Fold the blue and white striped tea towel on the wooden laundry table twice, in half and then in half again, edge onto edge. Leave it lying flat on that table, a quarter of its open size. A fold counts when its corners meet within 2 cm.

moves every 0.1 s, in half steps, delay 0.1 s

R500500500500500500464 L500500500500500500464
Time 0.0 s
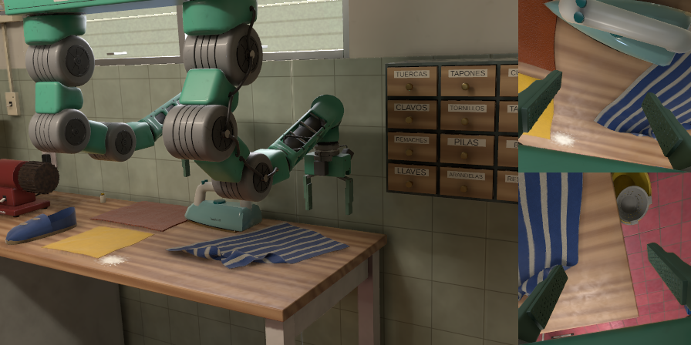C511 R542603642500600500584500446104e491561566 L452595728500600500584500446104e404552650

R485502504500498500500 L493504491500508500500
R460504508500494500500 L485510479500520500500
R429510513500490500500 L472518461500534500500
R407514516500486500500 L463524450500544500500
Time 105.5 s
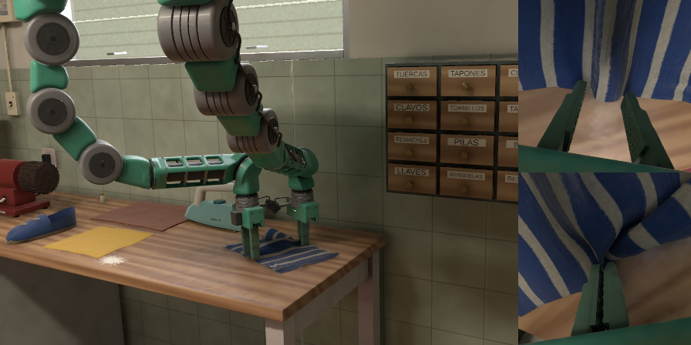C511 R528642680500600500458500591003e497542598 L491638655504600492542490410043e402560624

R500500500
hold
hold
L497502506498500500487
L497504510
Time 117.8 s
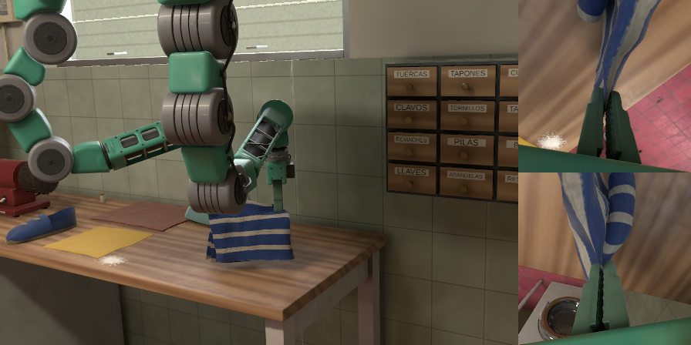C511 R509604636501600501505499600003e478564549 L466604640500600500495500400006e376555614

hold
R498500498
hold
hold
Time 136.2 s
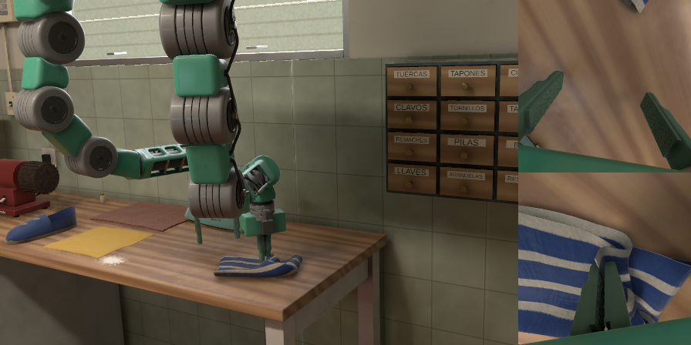C511 R500640645500600500595500530003e478566553 L467633684505599485404501471100e396557628

hold
hold
hold
hold
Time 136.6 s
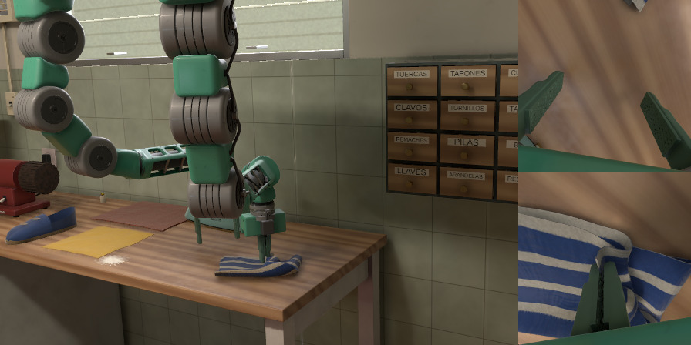C511 R500640644500600500595500530003e478566553 L467633684505599485404501471100e396557628

R504484499500502500500
R508464501500506500500
R518452503500512500500
R524452504500520500500
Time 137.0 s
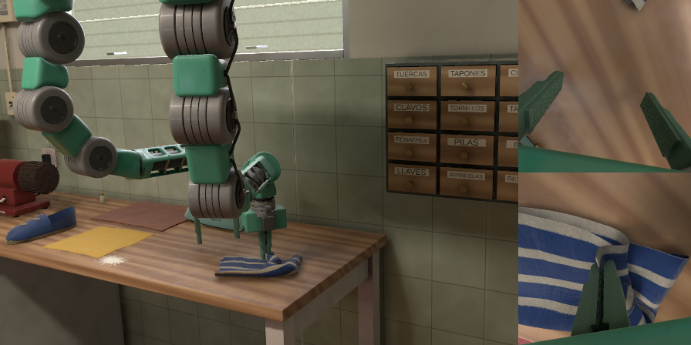C511 R501635645500600501596500526003e478566552 L467633684505599485404501471100e396557628

R534462505500528500500
R540472504498536500500
R542488502498540500500
R542500500500540500500
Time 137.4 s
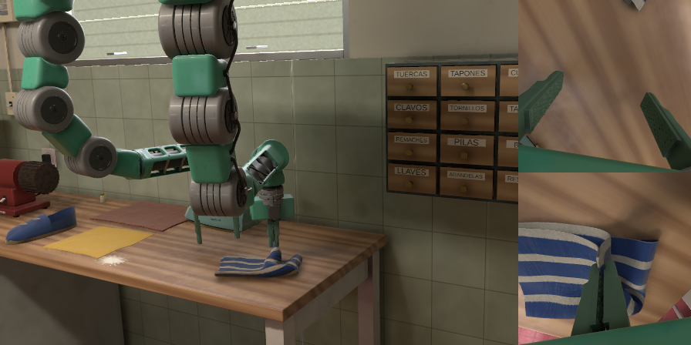C511 R508630645500600500600500505003e480565555 L467633684505599485404501471100e396557628

R541510498500538500500
R539516498500534498500
R531516499500528498500
R520512499500520498500
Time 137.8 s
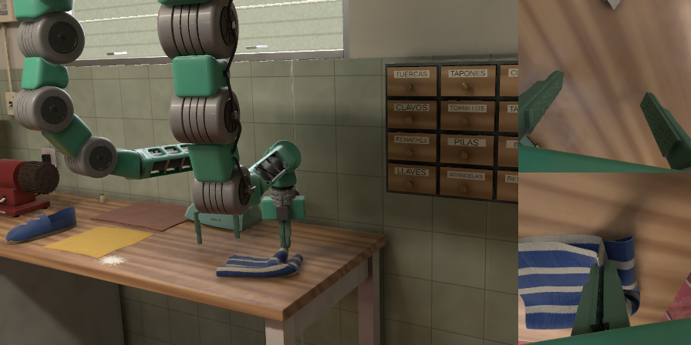C511 R515632645501600500599499483003e481565556 L467633684505599485404501471100e396557628

R510506500500512500500
hold
hold
hold
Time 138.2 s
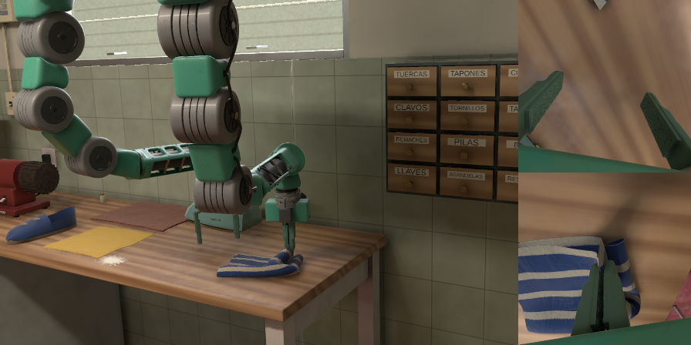C511 R516633645501600500597499478003e482565557 L467633684505599485404501471100e396557628

L513500484504494503460
L527498468508488503460
L540494447511484506460
L548494440515482506500
L550494439515480506460
